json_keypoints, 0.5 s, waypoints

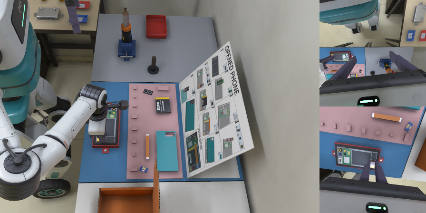R 337 -279 48, 0 1 -100, -14 -99 -1, 17. L 291 89 285, 0 0 -100, 0 100 0, 128. Base. Camera 398 -758 981, 15 52 -84, 98 -17 7
{"right": {"points": [336.6, -279.6, 167.7, 339.7, -260.4, 47.8, 334.5, -297.1, 47.6]}, "left": {"points": [291.1, 89.6, 404.8, 291.0, 163.3, 284.7, 291.2, 15.3, 285.0]}, "base": [0.0, 0.0, 0.000]}

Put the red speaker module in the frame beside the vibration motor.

{"right": {"points": [338.1, -280.1, 161.5, 339.9, -264.5, 41.5, 335.6, -295.2, 41.5]}, "left": {"points": [291.6, 89.9, 404.7, 291.5, 163.7, 284.6, 291.8, 15.7, 284.9]}, "base": [-0.2, 0.0, 0.000]}
